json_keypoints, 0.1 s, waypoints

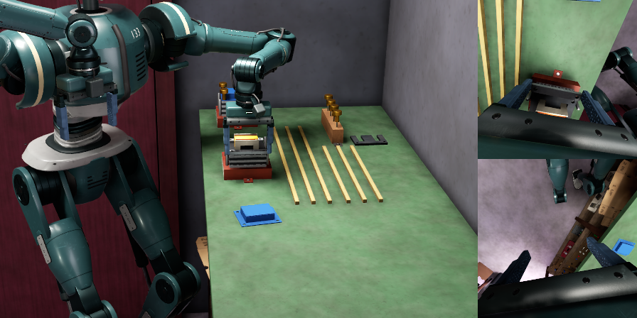R 291 -198 1051, 0 0 -100, 0 100 0, 110. L 335 239 890, 0 1 -100, -65 -76 0, 95. Base. Camera 1599 -1023 1623, -66 64 -39, 70 72 0
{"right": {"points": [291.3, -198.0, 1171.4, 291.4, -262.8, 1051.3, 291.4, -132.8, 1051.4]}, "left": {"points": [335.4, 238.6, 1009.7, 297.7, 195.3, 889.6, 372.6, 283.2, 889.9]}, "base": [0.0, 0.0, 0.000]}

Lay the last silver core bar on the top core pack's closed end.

{"right": {"points": [291.2, -197.8, 1171.8, 291.2, -262.6, 1051.7, 291.3, -132.6, 1051.9]}, "left": {"points": [334.2, 240.9, 1010.5, 300.6, 202.3, 890.4, 367.3, 280.6, 890.6]}, "base": [0.6, -0.5, -0.001]}
